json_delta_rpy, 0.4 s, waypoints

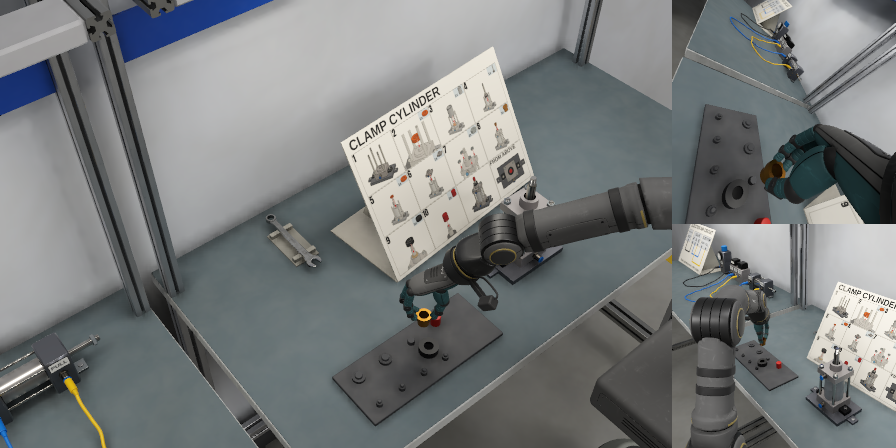R 405 387 111, 0 1 -100, 73 68 1, 18, tips 13 23 104, 20 55 105, 5 53 105. Base. Camera -191 990 1220, 56 -40 -72, -61 -79 -3

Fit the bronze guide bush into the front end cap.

{"arm": {"position": {"x": 18.0, "y": -96.9, "z": 51.3}, "rotation": {"roll": -0.4, "pitch": 0.1, "yaw": -8.7}, "grip": 0.04, "thumb": {"thumb_x": 1.0, "thumb_y": 18.0, "thumb_z": -6.0}, "index": {"index_x": -1.4, "index_y": -9.9, "index_z": -2.9}, "middle": {"middle_x": -0.1, "middle_y": -8.1, "middle_z": -3.1}}, "base": {"forward": -0.1, "left": -0.1, "turn_left": 0.0}}
